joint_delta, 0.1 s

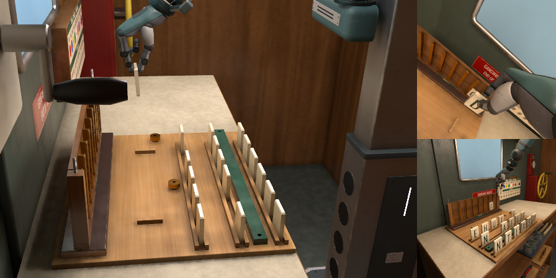R joints -95 50 90 2 6, -19 657 239, -7 2 -100, 0 100 2, 0, tips 16 36 124, 17 54 126, 7 45 63. Torso joints 866. Base. Camera -1145 669 597, 89 -15 -43, -15 -99 3

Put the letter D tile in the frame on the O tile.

R504548371576499500t501509497i502490496m500500500 B500500500
